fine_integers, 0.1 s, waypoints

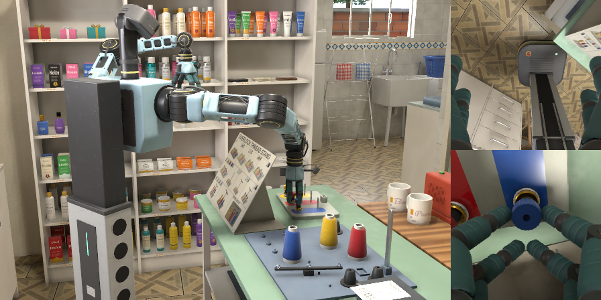R 456 -412 65, 0 0 -100, -79 -61 0, 26, tips 18 -20 131, 19 21 131, -19 9 128, -19 -9 128. L 472 147 418, 0 0 -100, 0 -100 0, 112, tips 19 66 131, 19 -66 131, -19 -66 131, -19 66 131. Base. Camera -1008 -1306 672, 75 62 -24, 64 -77 -1
45616,-41232,6497,28201,-13795,55,2558,1821,-2033,13121,1857,2145,13110,-1857,852,12818,-1857,-894,12810,47175,14653,41780,-31409,-3,24,11170,1857,6611,13104,1857,-6607,13105,-1857,-6607,13105,-1857,6614,13101,0,0,0

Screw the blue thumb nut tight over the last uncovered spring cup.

45643,-41225,6453,28226,-13758,40,3220,1820,-2453,13119,1857,2613,13103,-1857,1637,12867,-1857,-1629,12859,47217,14617,41728,-31420,-1,1,11170,1856,6610,13104,1857,-6607,13105,-1857,-6607,13105,-1857,6614,13101,13,-37,8
